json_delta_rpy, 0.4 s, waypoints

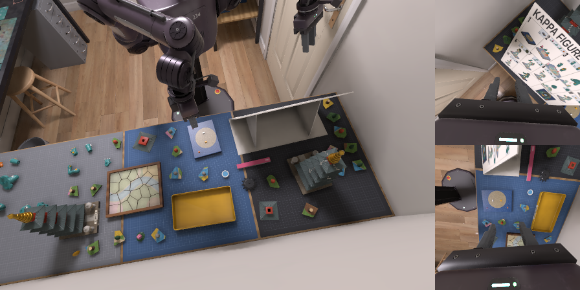R 537 -202 319, 0 0 -100, 98 -19 0, 51. L 501 313 303, 36 10 -93, 33 -94 2, 34. Base. Camera 897 -266 897, -37 13 -92, 51 86 -8

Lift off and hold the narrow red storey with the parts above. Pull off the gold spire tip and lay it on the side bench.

{"right": {"position": {"x": 0.1, "y": -0.3, "z": 0.1}, "rotation": {"roll": 0.0, "pitch": 0.0, "yaw": 1.5}}, "left": {"position": {"x": -18.7, "y": -14.9, "z": 60.0}, "rotation": {"roll": 8.0, "pitch": -18.4, "yaw": -7.7}}}
